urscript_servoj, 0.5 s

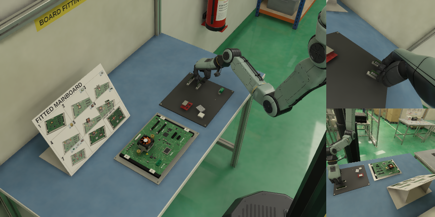R joints 54 15 82 20 -61 -31, 500 -443 30, 7 -4 -100, 89 -45 8, 0, tips 19 48 148, 30 64 150, 8 65 150, -13 49 76. Torso joints 766. Camera 454 1084 1387, 11 -69 -72, -99 -16 1
servoj([0.9465, 0.2702, 1.4270, 0.3555, -1.0565, -0.5461])
rq_move(255)
set_thumb([0.019, 0.048, 0.148])
set_index([0.030, 0.064, 0.150])
set_middle([0.008, 0.065, 0.150])
set_ring([-0.013, 0.049, 0.076])
set_torso([0.766])

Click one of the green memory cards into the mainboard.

servoj([0.8810, 0.1672, 1.6427, 0.3186, -1.0341, -0.4733])
rq_move(254)
set_thumb([0.022, 0.066, 0.141])
set_index([0.028, 0.055, 0.146])
set_middle([0.007, 0.055, 0.145])
set_ring([-0.013, 0.049, 0.071])
